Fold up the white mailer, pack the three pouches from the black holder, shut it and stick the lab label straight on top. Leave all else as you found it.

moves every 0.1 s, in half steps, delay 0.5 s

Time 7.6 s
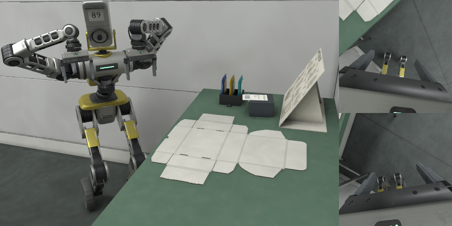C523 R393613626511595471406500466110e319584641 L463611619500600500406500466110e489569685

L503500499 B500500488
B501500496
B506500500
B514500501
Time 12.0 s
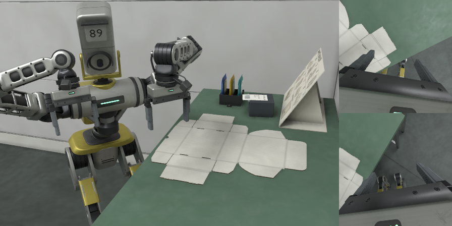C523 R430613494515595473412500452110e357584495 L500611498500600500412500452110e516569570

B500500576
B500500573
B500500569
B500500563
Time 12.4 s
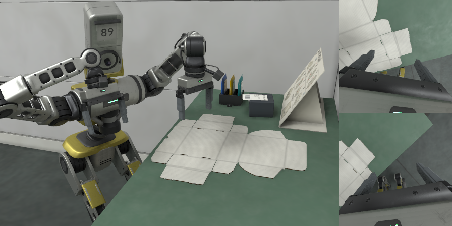C523 R451613498520595477424500434110e377584485 L519611516500600500424500435110e520569587

B500500557
L498500499 B500500550
B500500543
B500500534
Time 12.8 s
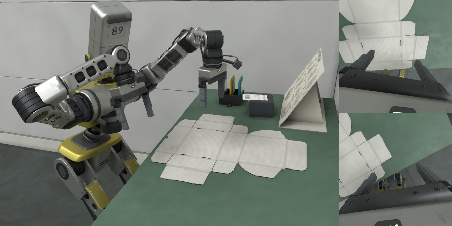C523 R473613507525595482442500419110e404584476 L535611540500600500442500419110e519569609

B500500526
R498500499 L499500497 B500500517
hold
hold
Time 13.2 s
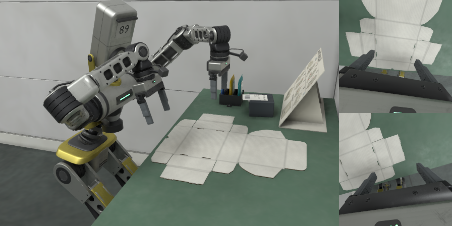C523 R490613518528595488459500409110e429584474 L544611562500600500459500409110e514569628

hold
hold
hold
hold
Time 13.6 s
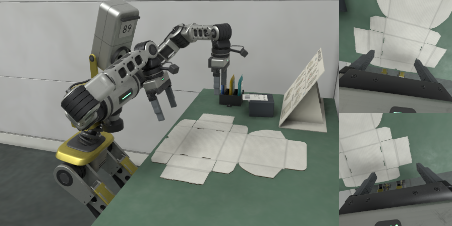C523 R495613522529595489465500406110e435584475 L545611570500600500465500406110e512569633

hold
L502502501
L507512507499500497500
L517530517499500494500e520518528
L529546525497498491500e533534544
L536556529493498485500e537544559
L537556531489500480500e534552570
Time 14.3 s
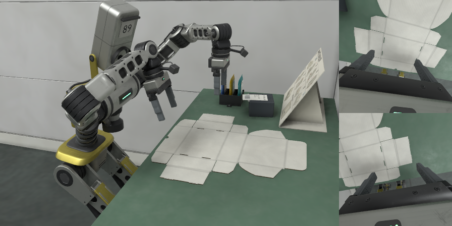C523 R495613522529595490465500406110e435584475 L545611570500600500465500406110e512569633

L536550529484500477500e529556574
L532540527483500476500e522554571
L527526521484500477500e514546561
L517516514487500484500e508536545
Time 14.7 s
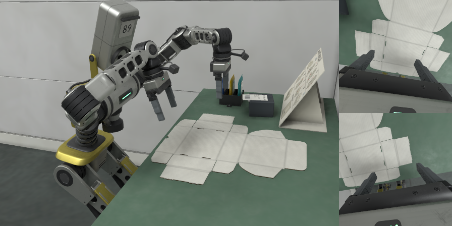C523 R495613522529595490465500406110e435584475 L549617574504600499465500406110e516573638

L510508507492500490500e502518526
L505502503496500495500e500508510
hold
hold
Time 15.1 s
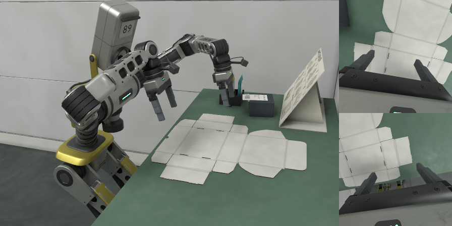C523 R495613522529595490465500406110e435584475 L557628580521597488465496406110e522585654

hold
R542528502501500498482 L508518491500500500482
R584556505503500495463 L520534482497500501463
R600568506505500496500 L526544479497500501500
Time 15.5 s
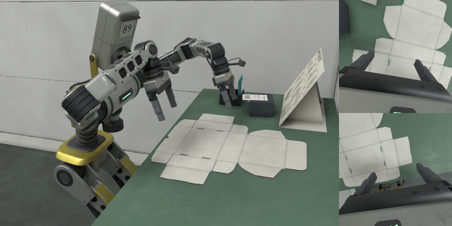C523 R495613522529595490465500406110e435584475 L560630582530594482465493407110e523590660

R599564508505500493482e557518515 L524540480496500499481
R599564508505502493500 L524538483
R599566508505500493482 L524540483497500501481
R600566506505500493500 L524540480496500499500
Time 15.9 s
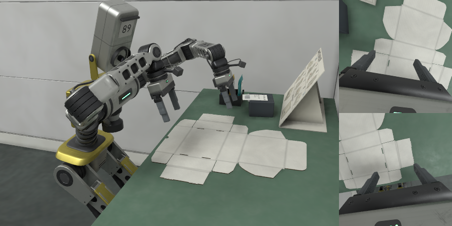C523 R504619523530595491465502406073e441586475 L562634580530594481465492407074e524592659

R599564505505500493482 L524540480496500499482
R598564507505500493500 L524538480
R599564508505500493481 L524538480498500499482
R600566506505502493500 L522540482497500498500
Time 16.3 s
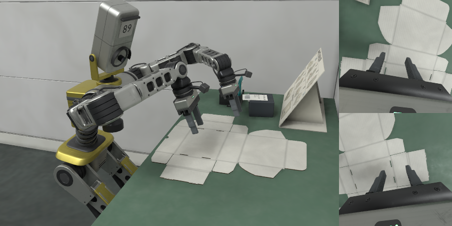C523 R525634524533594494465506406037e454591479 L567643576530593479465490407036e526596656

R593562506503502492500 L521538483496500499500
R558536504502500494500 L515522489
R519510501
hold
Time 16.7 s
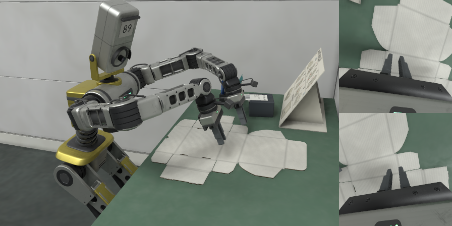C523 R544646526536593497465511407004e464597484 L572650572530593477465488407004e528600652

hold
hold
hold
R502514501 L500514500
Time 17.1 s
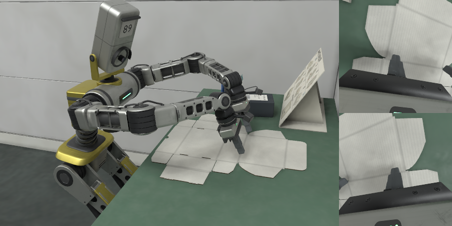C523 R560657527539592499465514407000e475605492 L576657569530592475465486407000e529604649

R502526501e502504501 L500528500
R502534501 L502534501
R500528500 L501528503
R499518502 L499516502
R500508500
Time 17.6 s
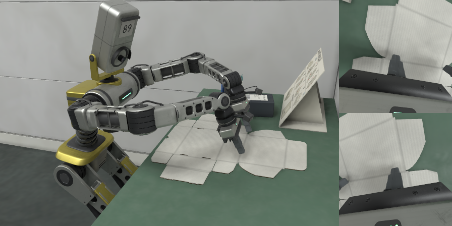C523 R560657527540592499465514407000e475605492 L576657569530592475465486407000e529604649

hold
hold
R501508481 L501508481
R503508461 L503508461
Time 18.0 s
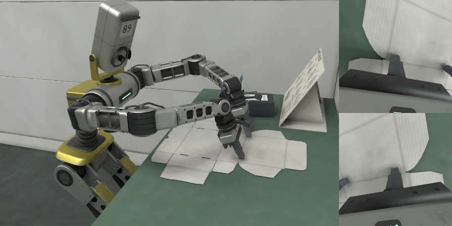C523 R560663527540592499465514407000e475607492 L576663569530592475465486407000e530607649

R505508447 L504510449
R505510450 L503510453
R504510469 L503510471
L502510487
R501508496
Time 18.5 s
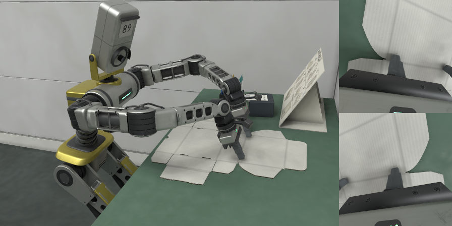C523 R560662526540591499466514407000e475607492 L576662568531592475465486407000e530607648

hold
R503504492 L504504501500500500500
R510484468496502499500 L529484515502500497500
R519464440489502498500 L559464534504500491500
